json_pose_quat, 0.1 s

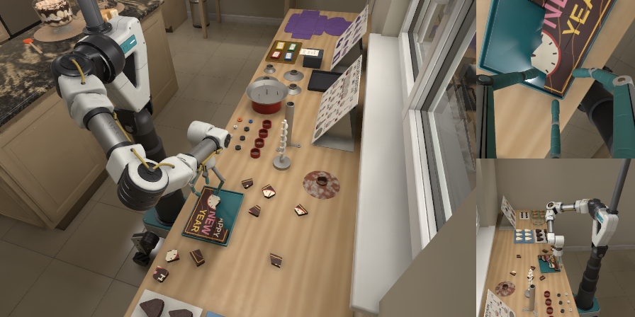R 309 -99 42, -2 -6 -100, -100 7 1, 66, tips 0 -40 199, 34 20 199, -34 20 199. Base. Camera 704 -762 1002, -25 65 -72, 95 31 -5
{"arm": {"position": [0.309, -0.099, 0.042], "rotation": [0.027, 0.680, -0.732, 0.016], "gripper": 0.066, "thumb": [0.000, -0.040, 0.199], "index": [0.034, 0.020, 0.199], "middle": [-0.034, 0.020, 0.199]}, "base": [0.000, 0.000, 0.000]}

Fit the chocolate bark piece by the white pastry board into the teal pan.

{"arm": {"position": [0.315, -0.155, 0.045], "rotation": [0.018, 0.775, -0.632, 0.007], "gripper": 0.068, "index": [0.035, 0.020, 0.199], "middle": [-0.036, 0.020, 0.200]}}
